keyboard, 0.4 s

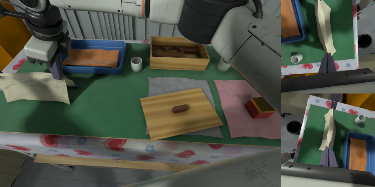R -272 329 323, -34 94 9, 5 -8 100, 2. L -487 332 331, 1 100 7, -6 7 -100, 3. Base. Head -12 53. Camera 459, 0 80 60, 100 0 0

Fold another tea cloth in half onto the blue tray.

R> d24 r25 w17 i4 x2 L> d24 r26 w17 i4
